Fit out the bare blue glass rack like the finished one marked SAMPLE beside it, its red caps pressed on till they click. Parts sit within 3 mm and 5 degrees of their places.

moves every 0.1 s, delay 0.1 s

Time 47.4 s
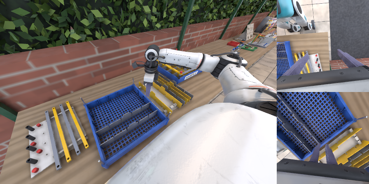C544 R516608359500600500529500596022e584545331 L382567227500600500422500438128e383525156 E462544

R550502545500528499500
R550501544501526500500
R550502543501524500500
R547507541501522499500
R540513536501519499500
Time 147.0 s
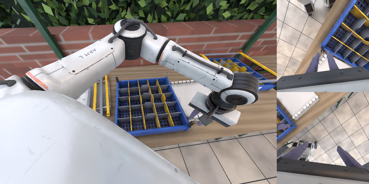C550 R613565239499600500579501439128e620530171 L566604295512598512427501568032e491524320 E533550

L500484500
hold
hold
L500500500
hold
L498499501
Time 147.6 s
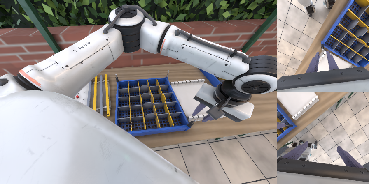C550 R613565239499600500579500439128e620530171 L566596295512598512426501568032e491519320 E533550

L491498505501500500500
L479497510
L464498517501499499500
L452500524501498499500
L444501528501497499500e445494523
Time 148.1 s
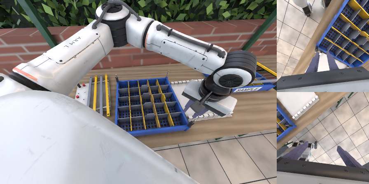C550 R613565239499600500579501439128e619530171 L554595301513598514426500567032e482518325 E533550

L441502531502497499500e440495519
L441503533502497500500e436499515
L443504538501497500500e434504509
L448505543502497499500e432508504
L451506547503496499500e434510498
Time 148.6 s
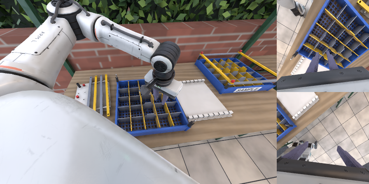C550 R613565239499600500579501439128e619530171 L522596319515597518422501563032e447517335 E533550

L453507550503496499500e439511492
L454507550503496499500e443511487
L450507546503496499500e446513482
L447506542503496499500e446515477
L443506537503496499500e447514471
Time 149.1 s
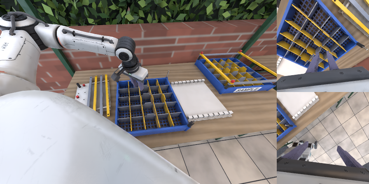C550 R613566239499600500579501439128e619531171 L496600345517596524418501557032e413524329 E533550

L441507532503495499500
L439507526504495499500
L436507521504496499500
L434507515503496499500
L433508509503495499500
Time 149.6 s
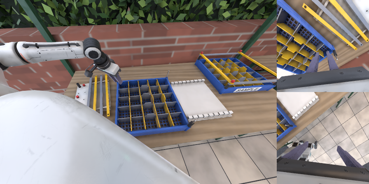C550 R613565239499600500579501439128e620530171 L462604361518594530414500551032e385533309 E533550

L434508504503495499500e470519444
L434508503503496499500e476520444
L434508506503496499500e484515451
L433508511502496500500e490509462
L435507516502497500500e495506475
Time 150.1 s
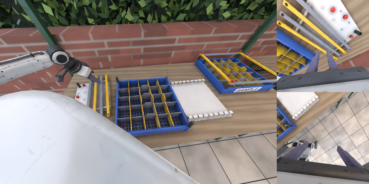C550 R613565239499600500579501439128e620530171 L425608364518591537410501544032e370543280 E533550

L435507519502498500500e497505483
L436506522502498500500e499504493
L439508522502497500500e501504502
L445515520502498500500e502503507
L456521516502498500500e502502509
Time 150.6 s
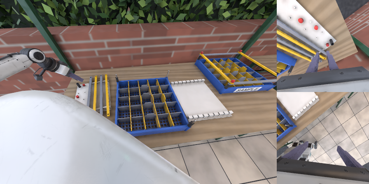C550 R613565239499600500579501439128e620530171 L390613375518590541408501540032e369546273 E533550

L475523510e502502509
L491519505e502503506
L498510502
hold
hold
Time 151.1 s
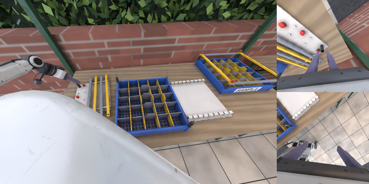C550 R613565239499600500579501439128e620530171 L381622379518589542408500538032e370547277 E533550

L501506499
L500513498
L500516499
L500515500
L500509500
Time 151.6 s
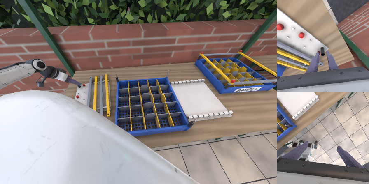C550 R613565239499600500579500439128e620530171 L381627378518589542408500538032e370547277 E533550

hold
hold
L500500500500500500468
hold
hold
hold
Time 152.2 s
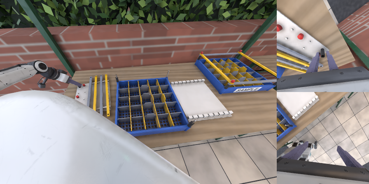C550 R613565239499600500579501439128e620530171 L381629378518589542408500538019e370547278 E533550

hold
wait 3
L500490500
L501479500
L504464499
L510453501500501500500e498496495
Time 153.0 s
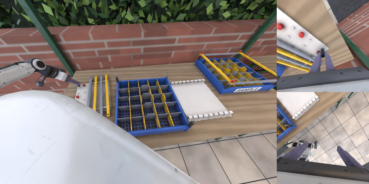C550 R613565239499600500579500439128e620530171 L381624378517589542408500538016e370547277 E533550

L527454503499502500500e500497502
L546461504499503500500
L558471506500503500500
L563479505500504500500
L565482505500504499500
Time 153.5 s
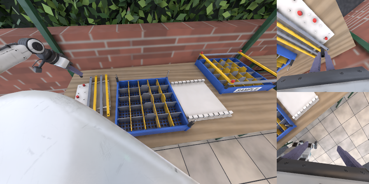C550 R613565239499600500579500439128e620530171 L399602380518589541409500541016e370543279 E533550

L565482506500504499500
L565483505500505500500
L565483505500505500500
L565486505500504499500
L565489505500504499500
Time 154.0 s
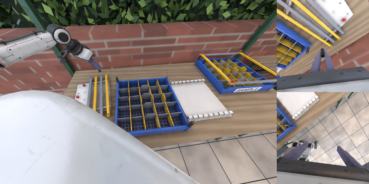C550 R613565239499600500579500439128e620530171 L435592383521589540413499549016e376537296 E533550

L566493505500505499500
L567497505500505500500
L567499505500505500500e538484537
L566499504500505499500
L566498505501504499500
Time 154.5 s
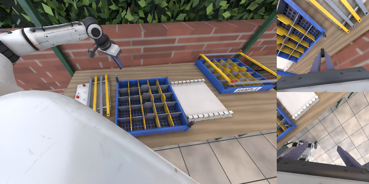C550 R613565239499600500579500439128e620530171 L472589385525590537417500556016e393529318 E533550

L567501505501504500500
L567500505501504499500
L567499505500504499500e555493521
L566500505500504499500e559493517
L566500505501503500500
